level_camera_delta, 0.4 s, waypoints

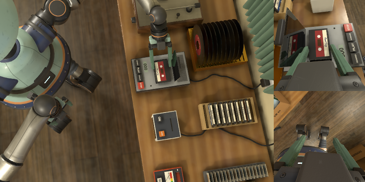R -286 1162 133, 0 100 0, -59 0 -81, 80. L 106 1257 354, 10 75 -65, -99 0 -15, 63. Camera 1331, 0 98 19, 100 0 0

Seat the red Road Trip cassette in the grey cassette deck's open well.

R500500500 L500513500500500500490
